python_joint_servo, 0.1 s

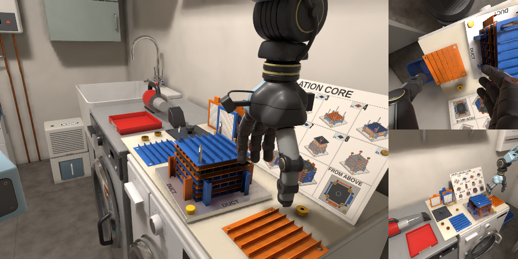R joints 57 26 23 116 -16 40 -71, 519 -351 156, 2 -2 -100, 67 74 0, 122, tips 0 -74 176, 30 72 178, 0 72 178, -30 72 178. Torso joints 528. Base. Camera 92 -519 402, 71 60 -36, 65 -76 3
arm.servo_j([0.990, 0.446, 0.408, 2.027, -0.273, 0.694, -1.248])
arm.gripper.move(0.122)
arm.move_thumb(0.000, -0.074, 0.176)
arm.move_index(0.030, 0.072, 0.178)
arm.move_middle(0.000, 0.072, 0.178)
arm.move_ring(-0.030, 0.072, 0.178)
torso.move(0.528)
base.move(0.000, 0.000, 0.000)

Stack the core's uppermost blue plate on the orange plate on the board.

arm.servo_j([0.904, 0.371, 0.366, 2.022, -0.189, 0.766, -0.975])
arm.gripper.move(0.123)
arm.move_thumb(0.000, -0.075, 0.176)
arm.move_index(0.030, 0.071, 0.178)
arm.move_middle(0.000, 0.071, 0.178)
arm.move_ring(-0.030, 0.072, 0.179)
